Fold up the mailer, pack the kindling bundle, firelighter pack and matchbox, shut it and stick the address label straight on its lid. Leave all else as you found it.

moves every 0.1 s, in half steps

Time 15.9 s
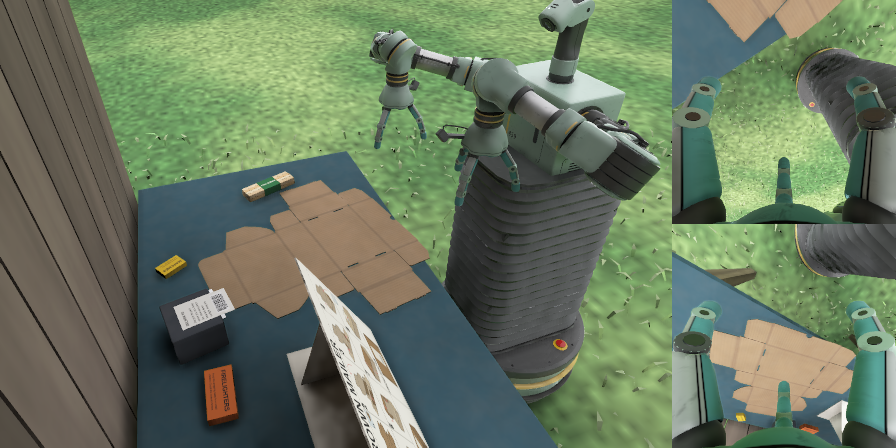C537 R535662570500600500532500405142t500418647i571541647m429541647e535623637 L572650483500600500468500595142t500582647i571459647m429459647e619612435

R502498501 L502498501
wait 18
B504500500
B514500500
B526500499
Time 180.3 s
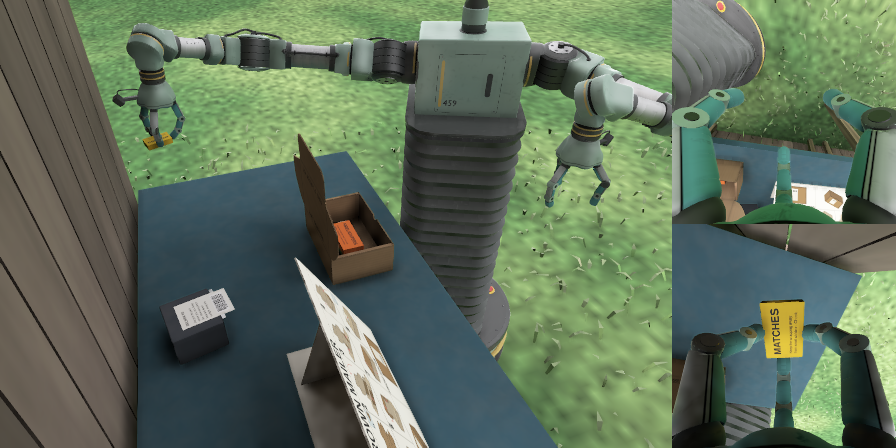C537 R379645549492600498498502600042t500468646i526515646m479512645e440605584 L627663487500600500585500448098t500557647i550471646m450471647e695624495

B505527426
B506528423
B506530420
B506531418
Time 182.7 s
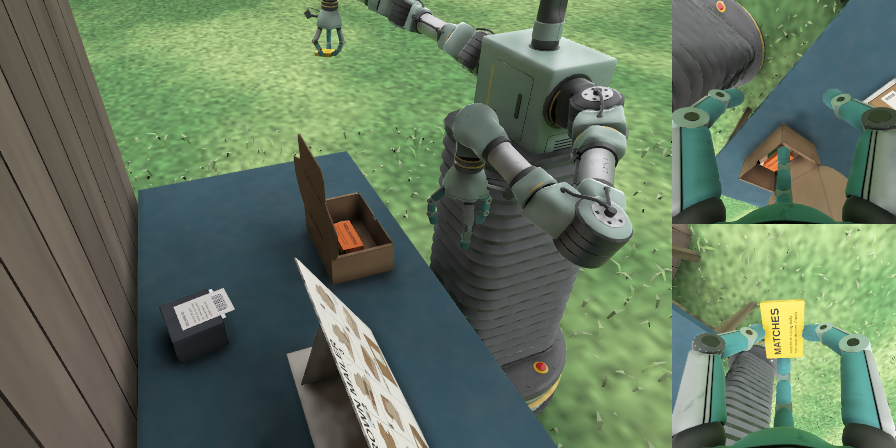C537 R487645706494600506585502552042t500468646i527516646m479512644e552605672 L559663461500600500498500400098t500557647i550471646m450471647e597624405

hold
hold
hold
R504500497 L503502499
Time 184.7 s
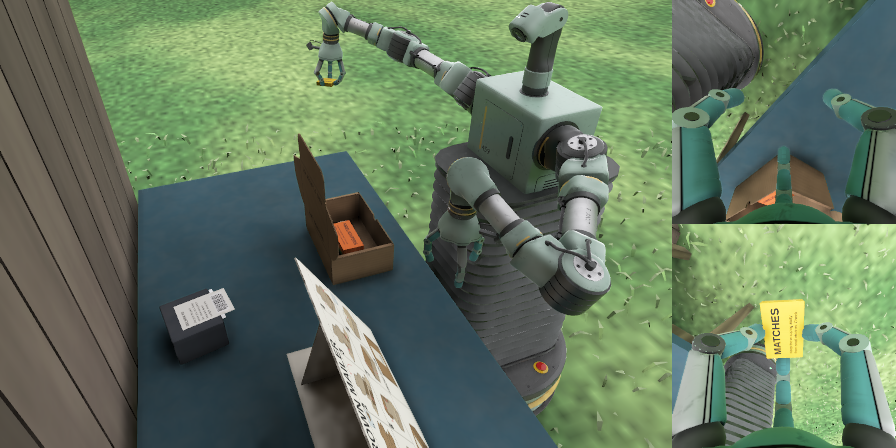C537 R487673706494600506585502552042t500468646i527515646m479511644e552633672 L559691461500600500498500400098t500557647i550471646m450471647e597652405

hold
hold
hold
hold
R505500456500504500500
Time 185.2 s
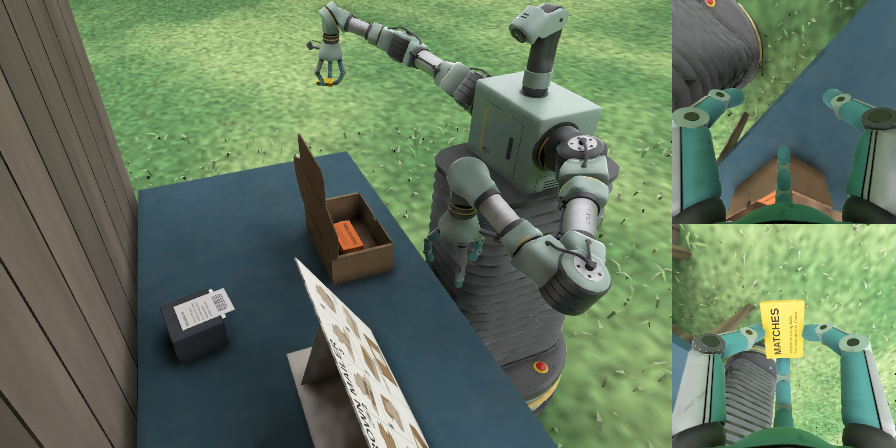C537 R487673706494600506585502552042t500468646i527515646m479511644e552633672 L559691461500600500498500400098t500557647i550471646m450471647e597652405

R508500413500510500500
R510502379500512500500
R512502371500514500500
R512504366500514500500
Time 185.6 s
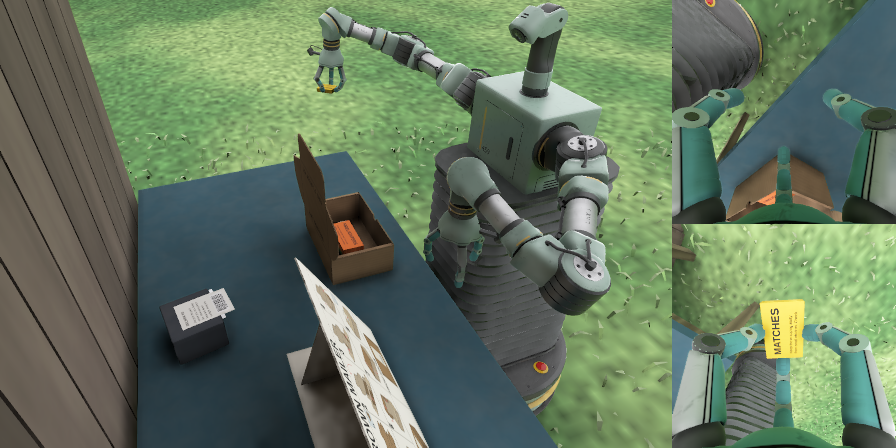C537 R488674688494600507589502546042t500468646i526515646m479511644e558638675 L559691461500600500498500400098t500557647i550471646m450471647e597653405

R512504365498514499500
R512502365498514499500
R512504366498514499500
R510504366498514499500
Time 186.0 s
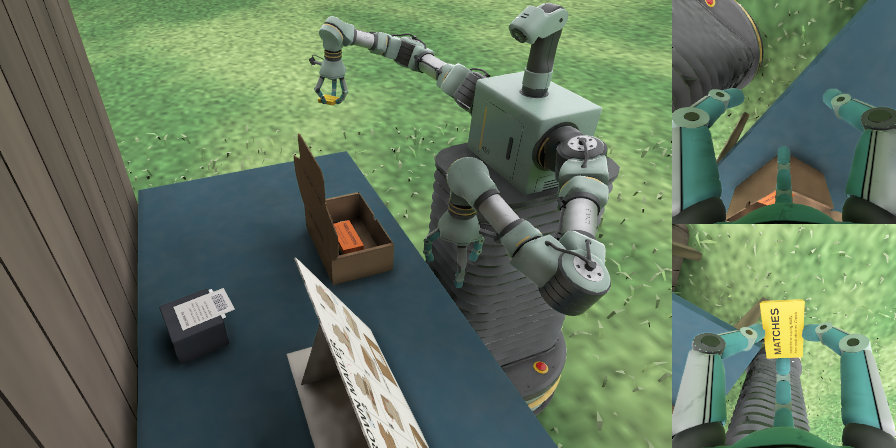C537 R490675664495600508592502538042t500468646i526515646m479511644e558639675 L559691461500600500498500400098t500557647i550471646m450471647e597653405

R510502366497514501500
R510502366497514501500t501514495m501499500
R512504366498516499500e454470472
R512504366498516499500
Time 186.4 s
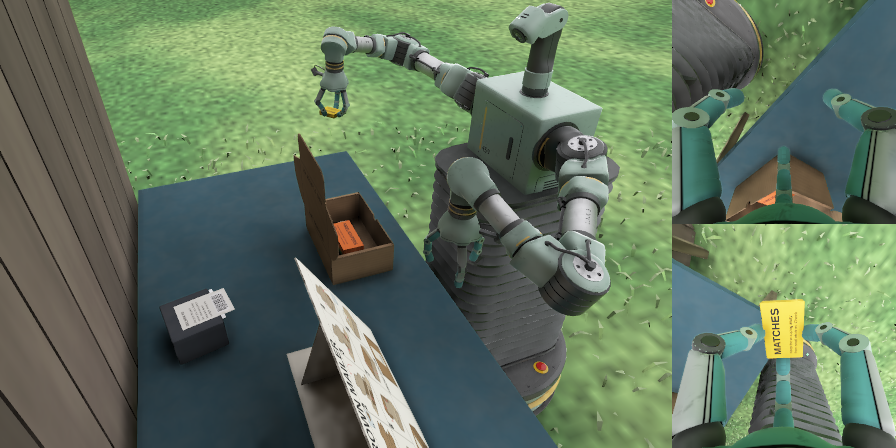C537 R491676640496600508595502530042t500468646i526516646m478511645e551635672 L559691461500600500498500400098t500557647i550471646m450471647e597652405

R511502368500514500500
R511504368500514500500
R509504367500514500500
R509504367497514501500
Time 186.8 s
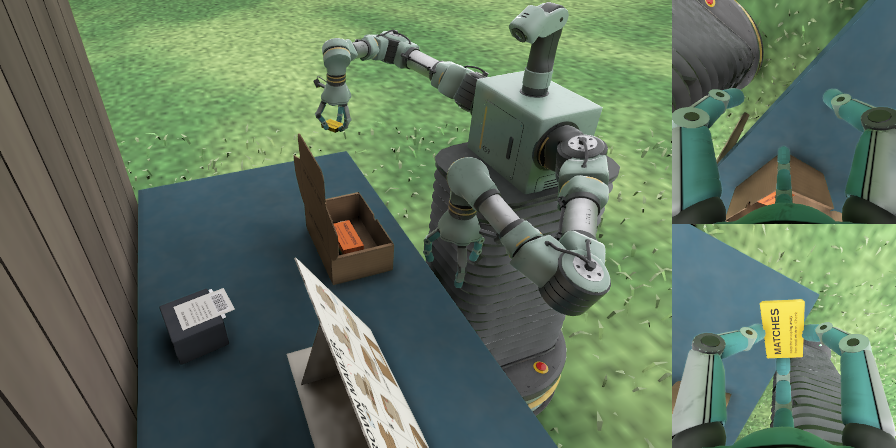C537 R493677616496600509598502522042t500468646i526516646m478511645e540630663 L559691461500600500498500400098t500557647i550471646m450471647e597652405

R509504367497514501500
R511504368497514501500
R511502368498516499500e425484410
R511502368498516499500
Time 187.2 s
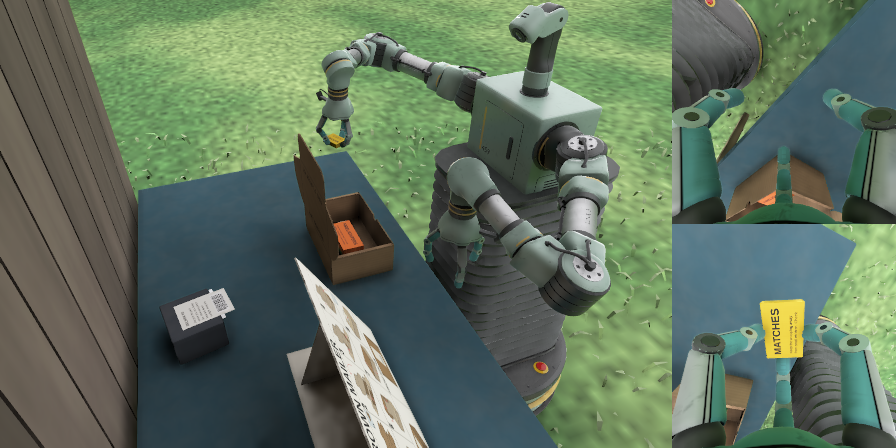C537 R494678591497600508599502513042t500468646i526516646m478511645e526627649 L559691461500600500498500400098t500557647i550471646m450471647e597652405

R509504367500514500500
R509504367500514500500
R511504368499514502500
R510504370499514502500
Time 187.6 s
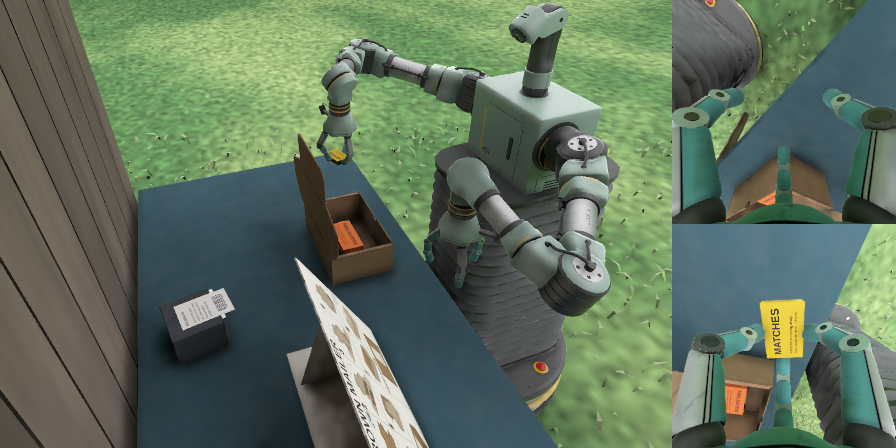C537 R495679567498600509600502504042t500468646i526516646m478511645e514626630 L559691461500600500498500400098t500557647i550471646m450471647e597652405

R510504370497514501500
R510504370498514499500 L502498501
R510504370498514499500
R510504370500514500500
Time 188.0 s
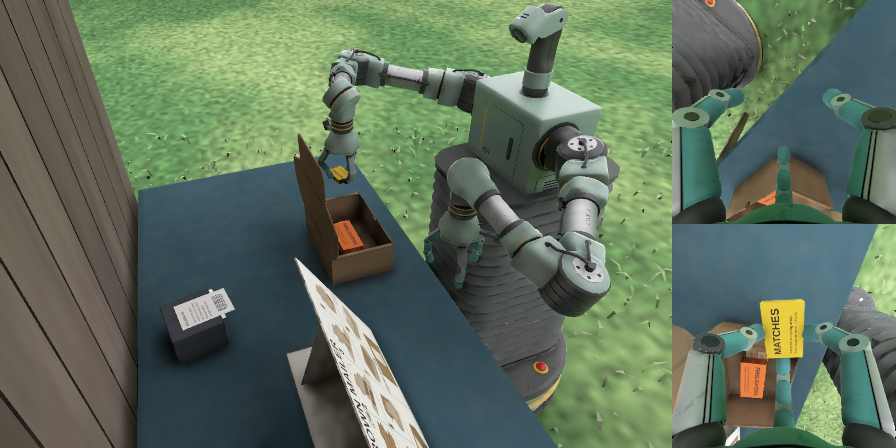C537 R497681543499600509600501495042t500468646i526516646m478511645e507627607 L559691461500600500498500400098t500557647i550471646m450471647e597652405

R510504370499514502500
R510504370499514502500
R510504370499514502500
R509504372499514502500
